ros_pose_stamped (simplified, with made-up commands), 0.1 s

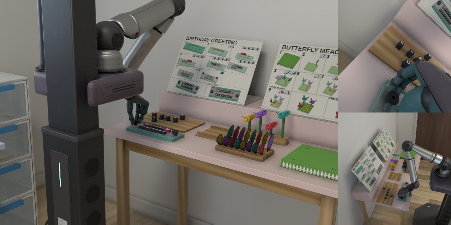R 387 161 38, 0 2 -100, 100 4 0, 18, tips 16 28 125, 23 60 125, 6 61 125, -10 41 57, -22 41 51. Base. Camera -1000 -1054 589, 77 58 -27, 60 -80 2
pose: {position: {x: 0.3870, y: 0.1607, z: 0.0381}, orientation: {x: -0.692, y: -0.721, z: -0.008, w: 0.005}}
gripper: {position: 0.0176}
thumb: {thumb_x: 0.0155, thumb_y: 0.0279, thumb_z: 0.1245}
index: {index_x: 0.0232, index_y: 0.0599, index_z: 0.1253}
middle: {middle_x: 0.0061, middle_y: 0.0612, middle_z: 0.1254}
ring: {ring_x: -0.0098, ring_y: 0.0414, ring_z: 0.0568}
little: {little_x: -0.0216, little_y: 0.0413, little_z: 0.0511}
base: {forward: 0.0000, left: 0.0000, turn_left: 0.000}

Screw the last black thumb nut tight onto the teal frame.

pose: {position: {x: 0.3860, y: 0.1613, z: 0.0377}, orientation: {x: -0.880, y: -0.474, z: -0.004, w: 0.001}}
gripper: {position: 0.0027}
thumb: {thumb_x: 0.0188, thumb_y: 0.0435, thumb_z: 0.1205}
index: {index_x: 0.0227, index_y: 0.0567, index_z: 0.1239}
middle: {middle_x: 0.0059, middle_y: 0.0567, middle_z: 0.1235}
ring: {ring_x: -0.0099, ring_y: 0.0419, ring_z: 0.0562}
little: {little_x: -0.0214, little_y: 0.0418, little_z: 0.0511}
base: {forward: 0.0001, left: -0.0002, turn_left: 0.000}
